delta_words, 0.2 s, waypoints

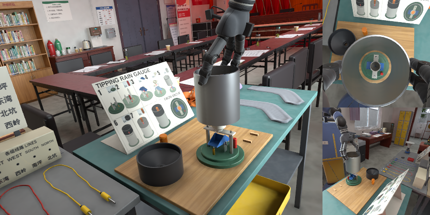R 145 157 672, -29 92 25, 66 0 75, 123, tips 0 -74 177, 15 71 178, -15 72 178. Camera 456, -4 35 94, 99 12 0

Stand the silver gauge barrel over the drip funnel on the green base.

R down 21 near 1 tipaway 0 close 14t500528501i500478502m500477501
